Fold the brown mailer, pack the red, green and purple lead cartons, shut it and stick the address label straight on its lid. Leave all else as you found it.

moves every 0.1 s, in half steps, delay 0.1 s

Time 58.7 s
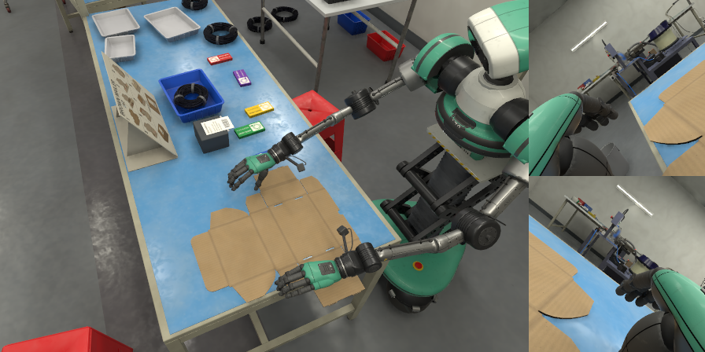C549 R485745450451582471429443458094t515492624i521601625m504601625r488602622l472601604e592713526 L522745359445582486580557521093t515507624i521399625m504399625r488398622l472399604e650716390

R501520502 L499516498
L497506499
hold
Rt501497499
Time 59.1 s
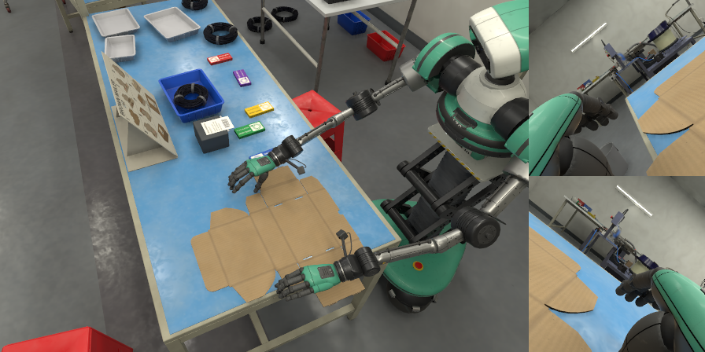C549 R485747450451582471429443459091t514495625i521601625m504601625r488602622l472601604e592713524 L522749359444582486579557520093t515507624i521399625m504399625r488398622l472399604e649715391

hold
Rt502496499
L495504497
Rt502495499
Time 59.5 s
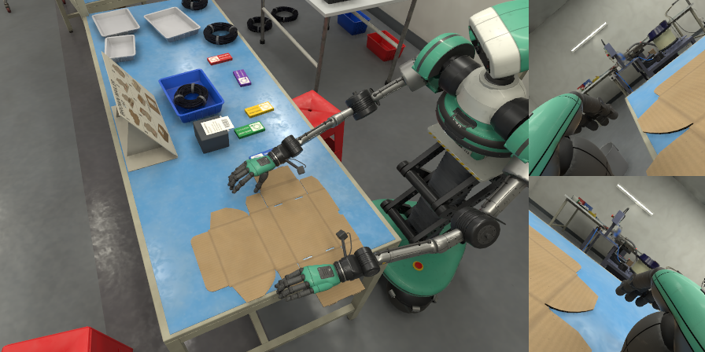C549 R485747450451583471429444458091t514495625i521601625m504601625r488602622l472601604e592713525 L522749359444582486579557520093t515507624i521399625m504399625r488398622l472399604e649715391

hold
Rt502495499
hold
R501518502t502494498 L499502503
R516518503 L510504511
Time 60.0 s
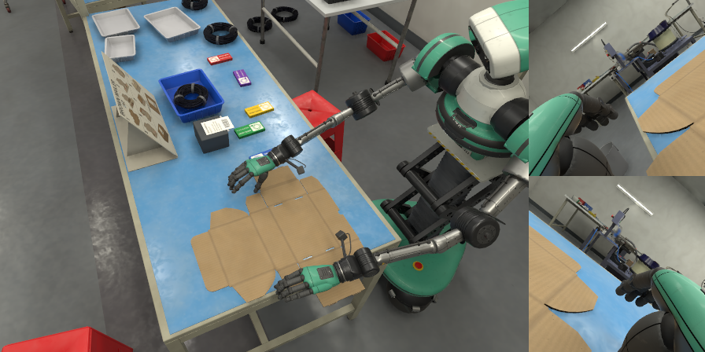C549 R485747450451582471429443458091t515494625i521601625m504601625r488602622l472601604e592713525 L522749359444582486579557520093t515507624i521399625m504399625r488398622l472399604e649715391

R533516506t503493498 L524508524
R550512513500500500500 L541506531501500497500
R561512520501500497500t504487497 L554504531501500496500
R567512525503500495500t504486497e536534553 L564502530502500493500t501501500
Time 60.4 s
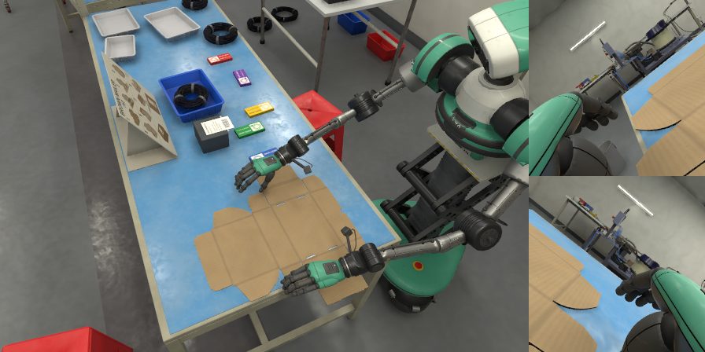C549 R492747451451583471429444458088t514498625i521601625m504601625r488602622l472601604e596718529 L528750364445583486580556521093t514507624i521399625m504399625r488398622l472399604e655721393

R570514528504500492500t503485496 L566504529504500492500
R570516528505500490500t503485496 L566504529503500491500t502500500
R570516528505500490500 L568504528503500491500t502500500
R570516528506500492500t502486496 L569504530503500491500
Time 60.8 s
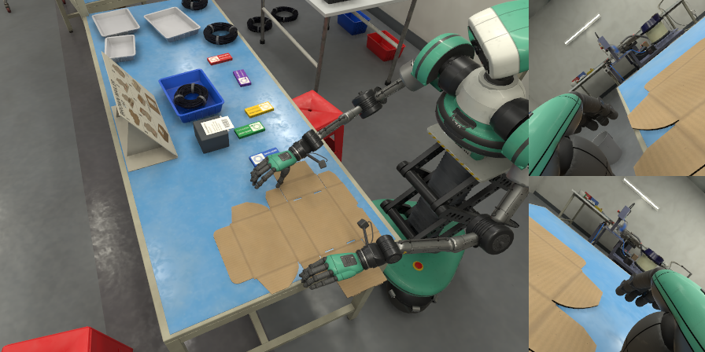C549 R506748456456586474426448456092t516494624i521601625m504601625r488602622l472601604e603724540 L543751369450586487583552522093t514507624i521399625m504399625r488398622l472399604e668729394

R573518529506500492500 L567504531503500491500t502501500
R571518530505500490500t501489496 L567504531503500489500
R570518528505500490500 L566504529503500489500t502500500
R572518527506500492500t501491497 L566506529503500491500
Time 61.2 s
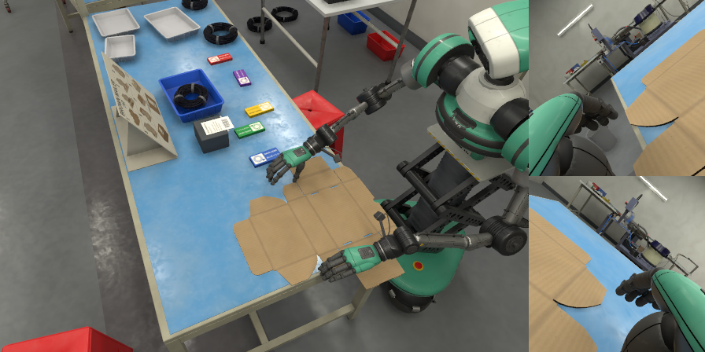C549 R521748462461589477423455454096t516490624i521601625m504601625r488602622l472601604e610727549 L557752375456589488586546523094t515508624i521399625m504399625r488398622l472399604e681734395

R573516529506500492500t503492497e534500548 L567506531503500491500t502500500
R573516529504500492500t504493498 L569504530503500491500
R567514526504500492500t502495498 L564500528503500491500
R544504517t502497499 L538482513506500492500
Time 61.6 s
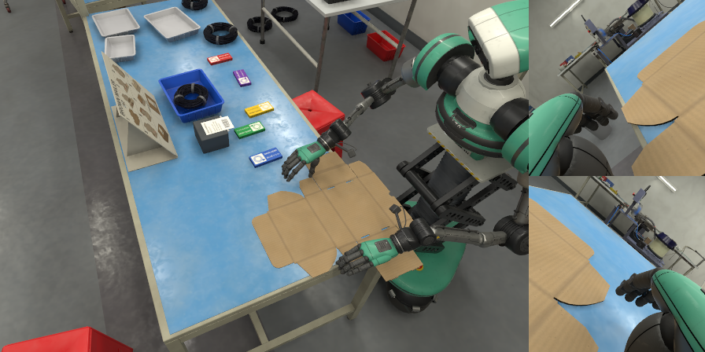C549 R535749468466592480421460453096t516488623i521601625m504601625r488602622l472601604e616726559 L572753381461592489588540524094t515508624i521399625m504399625r488398622l472399604e694735397

R515492508501500497500t501503501i500497500m500498500r500498500 L508460498508498493500
R498478501t499513502i500492500m500492500r500492500l500496502 L491456486518494492500t501499500
R499470496t498519502i500488500m500488500r500488500l501493503 L491466484529490491500t499499500
R518476492499498503500t499516501i500488500m500488500r500488500l501493503 L495476485534490489500
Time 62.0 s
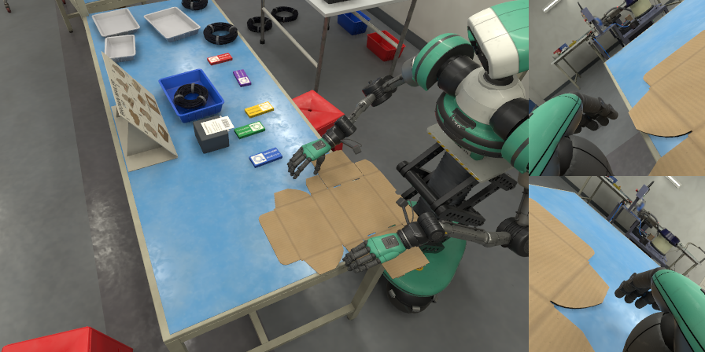C549 R539747469468593481420463453086t516495624i521595625m504596625r488597622l472599605e618726562 L574746381466594497590533530093t517507624i521399625m504399625r488398622l472399604e694734395

R536486488497498505500t500513500i500488500m500488500r500488500l500493503 L496482487536490488500
R546496485497500505500t500513500i500488500m500488500r500488500l500491502 L498486486534490489500
R548498485497500503500t500512500i500494500m500488500r500489500l500487502 L496488487535488491500
R549500482497500503500i500497500m500499500r500495500l500489500 L496490489535488491500
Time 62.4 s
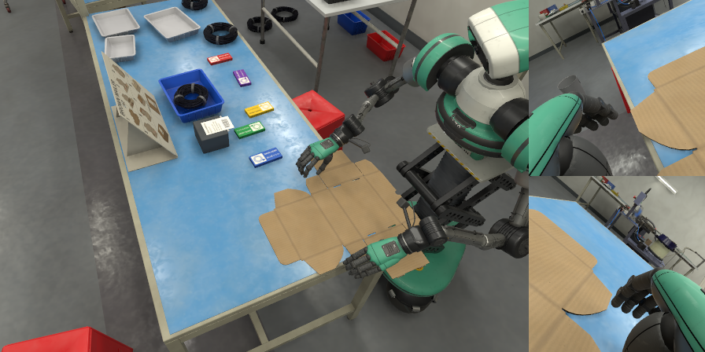C549 R546744466465591479422460453052t515513624i521579625m504581625r488581622l472588609e621727562 L574742379473594519589517543093t515507624i521399625m504399625r488398622l472399604e687733393

R548500485497500505500t500499500i500498500m500499500l500500499 L496492489534488489500
R548500485497498505500t500501500i500497500m500498500r500498500l500498500 L498492488534490489500
R548500485497498505500t501511498i500493499m500494499r500498500l500497500 L498490488534490489500
R548500485t500501500i500498500m500499500l500497500 L498492488534490489500
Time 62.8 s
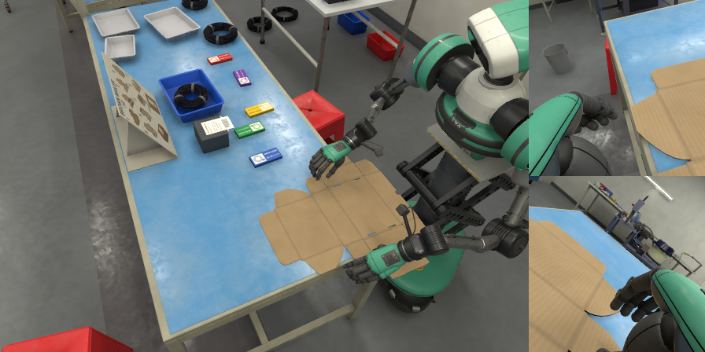C549 R556744463463590477424456453044t515517624i521576625m504577625r488577622l472581609e627730561 L573740378478589540585498552093t515507624i521399625m504399625r488398622l472399604e681732392

R548502485497500503500t500505500i500497500m500498500l500498500e527510498 L498492488534488489500
R549502482497498505500t499495501i500502501m500500501 L498492488535488491500
R547500483497498505500 L498492488535488491500
R548500485497500503500t500497500i500502500 L498492488534488489500
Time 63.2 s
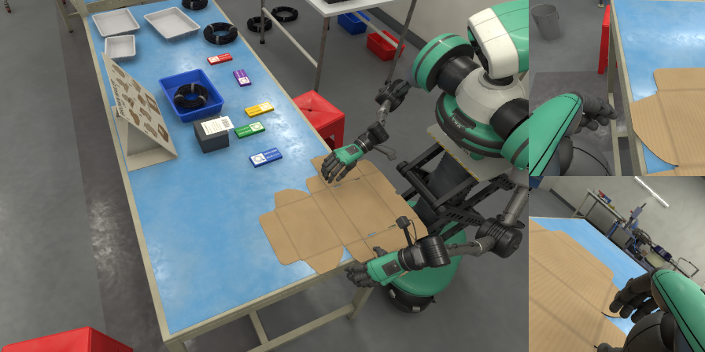C549 R565744459460588475425453453039t515521624i521574626m504575626r488576622l472578609e633732561 L573738376480577560580478556093t515507624i521399625m504399625r488398622l472399604e675730392

R548500485497500503500 L499492490534490489500
R549500484499498504500 L499492490534490489500
R549500482497498505500 L499494490534488489500
R548500485 L498494488534488489500
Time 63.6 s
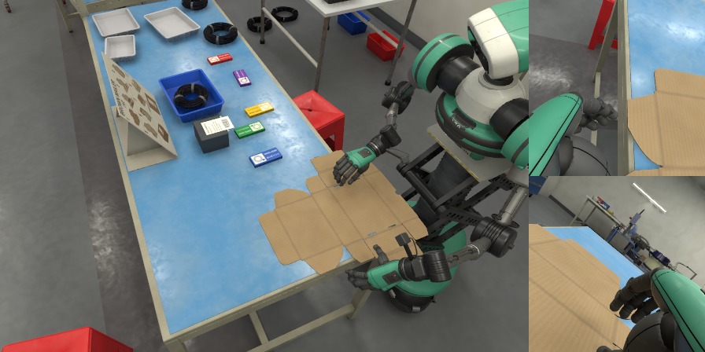C549 R574744457458587473427450454041t515519624i521575625m504575626r488576622l472578609e640734559 L573736375480564574574460554093t515507624i521399625m504399625r488398622l472399604e670728391

R548500485497500503500 L499496490535488491500
R548500485497500505500 L501496489535488491500
R547500483497498505500e528502495 L499496492534490489500
R548500485497498505500e526502496 L499496492534490489500
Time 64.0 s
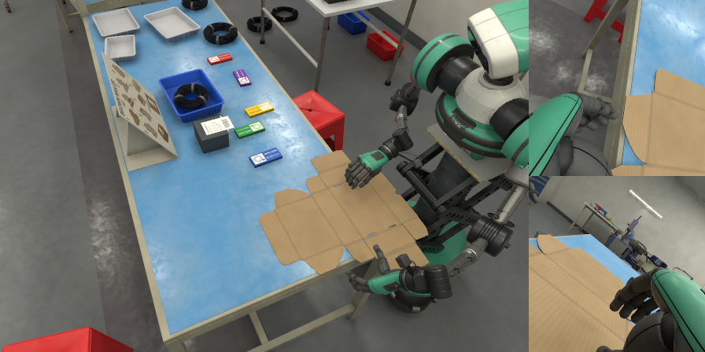C549 R585744453455584471429446455041t515519624i521575625m504575626r488576622l472578609e648736558 L572734373477542588565440546093t515507624i521399625m504399625r488398622l472399604e666726391

R548500485e530502495 L499496492532488490500
R549500484497500503500e532502494 L500500494534488489500
R548500485497500505500e532500494 L498502494535490491500
R548502485497498505500 L496524501531490492500
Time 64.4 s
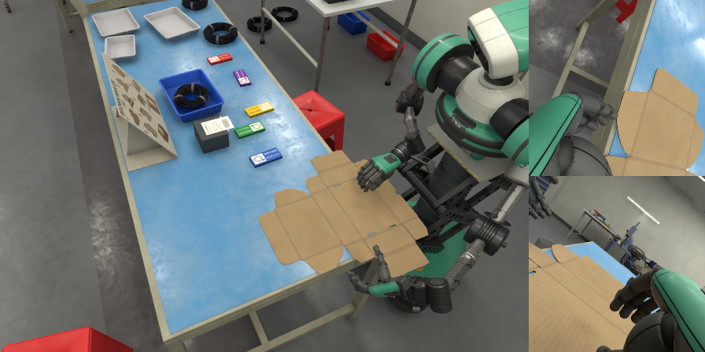C549 R595744449452582469431443456041t515519624i521575625m504575626r488576622l472578609e654736557 L572733372472521594556425534093t515507624i521399625m504399625r488398622l472399604e662724390

R545500483497498503500 L494540508523492493500
R530500488 L497534509513496496500
R513500496 L499514504506498498500
hold
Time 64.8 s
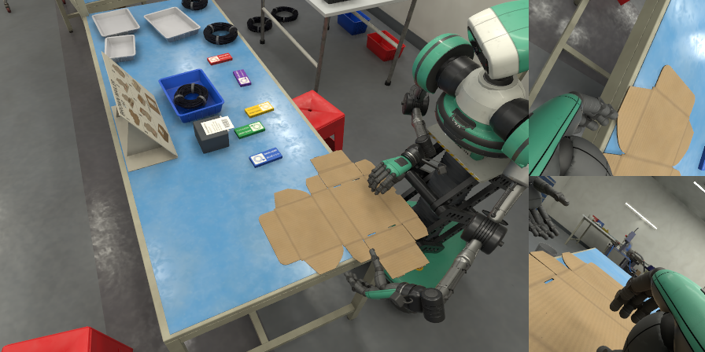C549 R602744447451581468432441456041t515519624i521575625m504575626r488576622l472578609e660736556 L571738373469509595552418525093t515507624i521399625m504399625r488398622l472399604e661725392

hold
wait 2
L502498499
L502496499
hold
